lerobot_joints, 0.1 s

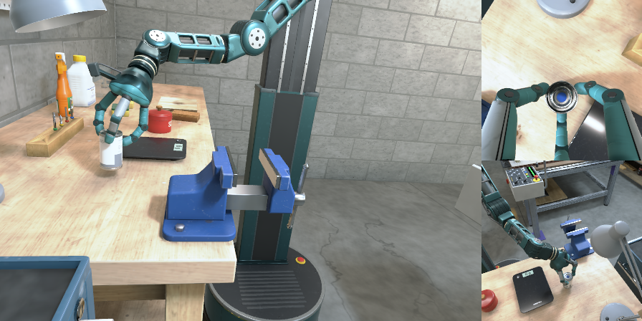R joints 69 37 50 50 -58 85, 373 -543 978, 21 -36 -91, -98 -5 -21, 46, tips 0 -32 152, 27 16 152, -27 15 152. Torso joints 836. Camera 1086 -377 1212, -92 17 -36, 14 98 11
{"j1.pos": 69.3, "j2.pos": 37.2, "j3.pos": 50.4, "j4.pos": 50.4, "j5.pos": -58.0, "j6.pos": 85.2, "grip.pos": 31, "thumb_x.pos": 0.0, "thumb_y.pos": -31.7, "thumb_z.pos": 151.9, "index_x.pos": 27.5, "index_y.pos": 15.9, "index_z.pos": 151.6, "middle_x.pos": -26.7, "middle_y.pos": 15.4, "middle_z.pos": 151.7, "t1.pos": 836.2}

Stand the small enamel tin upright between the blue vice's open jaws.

{"j1.pos": 67.8, "j2.pos": 34.6, "j3.pos": 62.4, "j4.pos": 47.5, "j5.pos": -67.1, "j6.pos": 91.0, "grip.pos": 21, "thumb_x.pos": 0.0, "thumb_y.pos": -15.8, "thumb_z.pos": 146.1, "index_x.pos": 7.4, "index_y.pos": 4.4, "index_z.pos": 143.2, "middle_x.pos": -7.8, "middle_y.pos": 4.0, "middle_z.pos": 143.3, "t1.pos": 836.3}
